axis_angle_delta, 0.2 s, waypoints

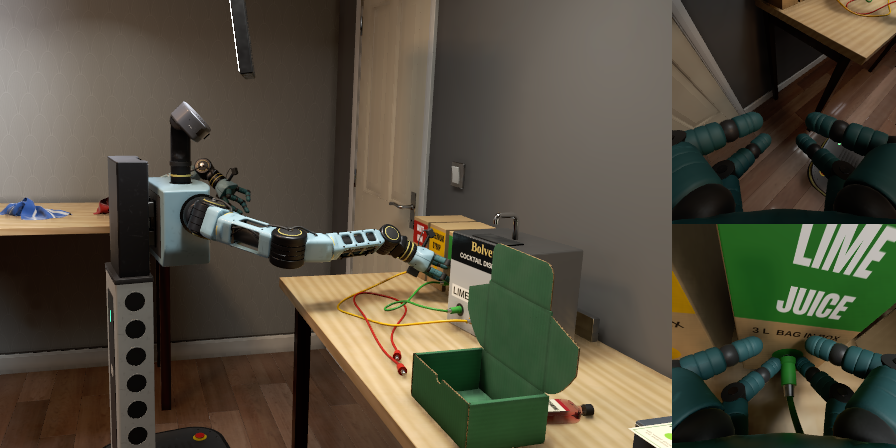R 700 -508 69, 83 -30 -47, -22 -95 21, 33, tips 19 -25 109, 19 25 109, -19 19 132, -19 -11 131. L 349 283 154, 50 -65 -57, -79 -61 0, 34, tips 19 25 110, 19 -25 109, -19 -21 131, -19 21 131. Base. Camera -413 -1977 546, 44 88 -18, 90 -44 4

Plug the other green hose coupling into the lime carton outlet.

right position: 0.8 -0.5 0.0; rotation: 0.92 -0.37 0.12 4.3; gripper: 3.2; thumb: 0.0 0.0 0.1; index: 0.0 0.0 0.0; middle: 0.0 -1.3 -0.3; ring: 0.0 1.5 -0.6
left position: 0.1 0.0 0.0; rotation: 0.06 1.00 0.02 0.1; gripper: 3.3; thumb: 0.0 0.0 0.0; index: 0.0 0.0 0.0; middle: 0.0 -0.1 0.0; ring: 0.0 0.1 -0.1
base: 0.0 0.0 0.0
